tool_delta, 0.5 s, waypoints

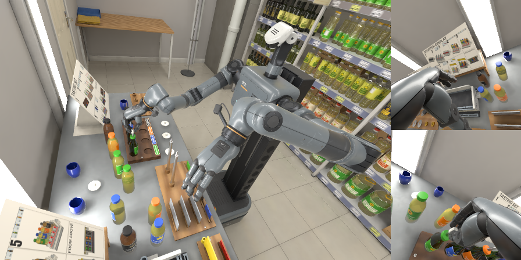R -192 616 676, 0 100 0, -99 0 -11, 5, tips 17 36 123, 24 58 125, 6 57 125, -13 42 57. L 96 437 320, 0 100 0, 68 0 73, 96, tips 17 13 122, 29 -106 123, 6 -107 125, -18 -107 121. Base. Camera 815, 11 64 76, 99 -17 0

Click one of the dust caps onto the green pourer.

R500500506500500500495t500499500i500501500m500501500r500500499 L500500500500500500500 B500500500
